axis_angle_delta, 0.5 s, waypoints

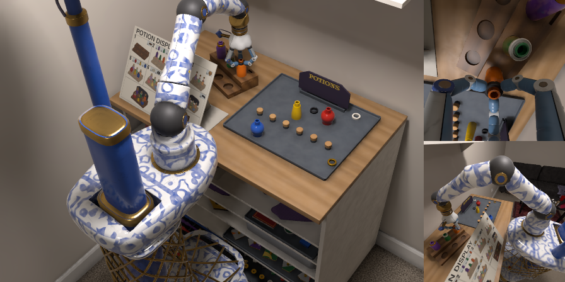R 601 156 106, 1 0 -100, 95 -31 1, 26, tips 0 -22 131, 18 10 131, -18 9 132. Base. Camera -718 -935 1409, 50 49 -71, 65 -76 -7

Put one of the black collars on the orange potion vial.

position: 0.0 0.0 0.3; gripper: 3.2; thumb: 0.0 -0.3 0.0; index: 0.2 0.2 0.0; middle: -0.2 0.1 0.0
base: 0.0 0.0 0.0
